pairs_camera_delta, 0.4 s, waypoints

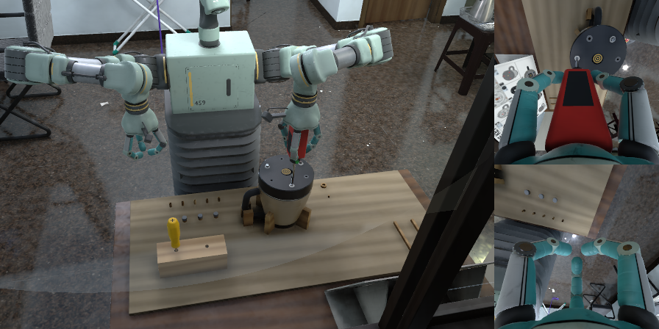R -286 -30 1209, -3 76 65, -100 -7 5, 17, tips 0 -17 132, 14 8 132, -14 8 132. L 132 -40 1143, -3 75 66, -67 -50 55, 39, tips 0 31 145, 23 -14 146, -20 -12 145. Base. Camera 1046, 3 -76 -65

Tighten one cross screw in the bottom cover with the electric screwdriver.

R: position x=+0 y=+0 z=+0 index index_x=+0 index_y=+0 index_z=+0 middle middle_x=+0 middle_y=+0 middle_z=+0 | L: position x=-1 y=+3 z=+3 rotation rx=+0.2 ry=+0.0 rz=+0.0 grip=-15 thumb thumb_x=+1 thumb_y=-32 thumb_z=-17 index index_x=-41 index_y=+26 index_z=-34 middle middle_x=+32 middle_y=+17 middle_z=-21 | base forward=+0 left=+0 turn_left=+0.0
